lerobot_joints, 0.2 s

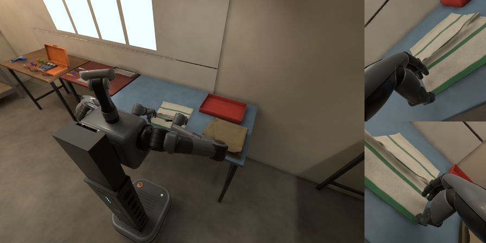R joints 32 74 -64 135 17 -61 77, 483 -156 51, 6 2 -100, 99 16 6, 45, tips 16 16 124, 26 78 125, 6 78 125, -15 78 121. L joints 41 60 -75 136 12 -81 91, 461 91 51, 7 0 -100, -100 0 -7, 44, tips 17 -16 124, 26 -77 124, 6 -77 124, -15 -78 121. Torso joints 621. Base. Camera -324 -508 965, 66 28 -70, 40 -92 1
{"right_j1.pos": 32.0, "right_j2.pos": 74.2, "right_j3.pos": -64.1, "right_j4.pos": 135.5, "right_j5.pos": 17.3, "right_j6.pos": -60.5, "right_j7.pos": 76.7, "right_grip.pos": 47, "right_thumb_x.pos": 16.5, "right_thumb_y.pos": 16.2, "right_thumb_z.pos": 124.0, "right_index_x.pos": 26.3, "right_index_y.pos": 77.6, "right_index_z.pos": 124.6, "right_middle_x.pos": 5.6, "right_middle_y.pos": 77.6, "right_middle_z.pos": 124.5, "right_ring_x.pos": -15.4, "right_ring_y.pos": 77.8, "right_ring_z.pos": 121.0, "left_j1.pos": 41.1, "left_j2.pos": 60.3, "left_j3.pos": -74.9, "left_j4.pos": 135.8, "left_j5.pos": 11.6, "left_j6.pos": -80.6, "left_j7.pos": 91.0, "left_grip.pos": 46, "left_thumb_x.pos": 16.7, "left_thumb_y.pos": -16.3, "left_thumb_z.pos": 123.6, "left_index_x.pos": 26.3, "left_index_y.pos": -77.0, "left_index_z.pos": 124.3, "left_middle_x.pos": 5.6, "left_middle_y.pos": -77.2, "left_middle_z.pos": 124.2, "left_ring_x.pos": -15.3, "left_ring_y.pos": -77.6, "left_ring_z.pos": 120.8, "t1.pos": 620.6, "forward.pos": 0.0, "left.pos": 0.0, "turn_left.pos": 0.0}

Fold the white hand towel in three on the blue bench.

{"right_j1.pos": 31.8, "right_j2.pos": 74.4, "right_j3.pos": -64.1, "right_j4.pos": 135.8, "right_j5.pos": 17.6, "right_j6.pos": -60.6, "right_j7.pos": 76.6, "right_grip.pos": 47, "right_thumb_x.pos": 16.4, "right_thumb_y.pos": 16.5, "right_thumb_z.pos": 124.0, "right_index_x.pos": 26.3, "right_index_y.pos": 78.1, "right_index_z.pos": 124.3, "right_middle_x.pos": 5.6, "right_middle_y.pos": 78.0, "right_middle_z.pos": 124.2, "right_ring_x.pos": -14.9, "right_ring_y.pos": 77.9, "right_ring_z.pos": 120.9, "left_j1.pos": 41.0, "left_j2.pos": 60.4, "left_j3.pos": -74.8, "left_j4.pos": 136.2, "left_j5.pos": 12.1, "left_j6.pos": -81.0, "left_j7.pos": 90.8, "left_grip.pos": 47, "left_thumb_x.pos": 16.6, "left_thumb_y.pos": -16.3, "left_thumb_z.pos": 123.6, "left_index_x.pos": 26.5, "left_index_y.pos": -77.7, "left_index_z.pos": 124.5, "left_middle_x.pos": 5.6, "left_middle_y.pos": -77.2, "left_middle_z.pos": 124.2, "left_ring_x.pos": -14.9, "left_ring_y.pos": -78.0, "left_ring_z.pos": 120.6, "t1.pos": 620.7, "forward.pos": 0.0, "left.pos": 0.0, "turn_left.pos": 0.0}
